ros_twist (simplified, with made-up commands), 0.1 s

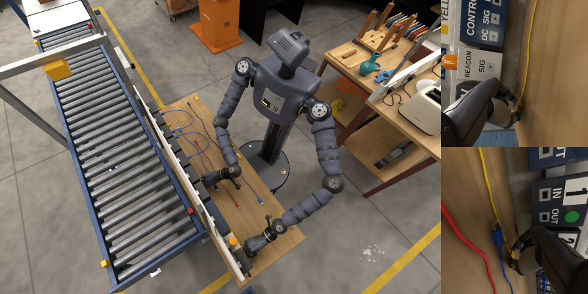R 591 -53 13, 0 -67 -74, 99 -8 8, 5, tips 13 31 124, 16 58 125, 7 44 72, -10 40 64, -21 39 58. L 723 395 16, 59 35 -73, -67 71 -21, 6, tips 14 -31 124, 16 -60 125, 7 -43 71, -10 -40 63, -21 -40 56. Base. Camera 852 353 1227, -34 -35 -87, -69 72 -2

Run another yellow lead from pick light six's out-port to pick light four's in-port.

right_twist: {linear: {x: 0.000, y: 0.000, z: 0.000}, angular: {x: 0.00, y: 0.00, z: 0.00}}
right_gripper: {position: 0.000}
right_thumb: {thumb_x: -0.005, thumb_y: -0.013, thumb_z: 0.004}
right_index: {index_x: -0.004, index_y: 0.020, index_z: 0.012}
right_middle: {middle_x: 0.000, middle_y: 0.001, middle_z: -0.018}
right_ring: {ring_x: 0.000, ring_y: 0.000, ring_z: -0.014}
right_little: {little_x: 0.002, little_y: 0.002, little_z: -0.014}
left_twist: {linear: {x: 0.000, y: 0.000, z: 0.000}, angular: {x: 0.00, y: 0.00, z: 0.00}}
left_gripper: {position: 0.000}
left_thumb: {thumb_x: 0.000, thumb_y: 0.000, thumb_z: 0.000}
left_index: {index_x: 0.000, index_y: 0.000, index_z: 0.000}
left_middle: {middle_x: 0.000, middle_y: 0.000, middle_z: 0.000}
left_ring: {ring_x: 0.000, ring_y: 0.000, ring_z: 0.000}
left_little: {little_x: -0.004, little_y: 0.002, little_z: -0.014}
cmd_vel: {linear: {x: 0.000, y: 0.000}, angular: {z: 0.00}}
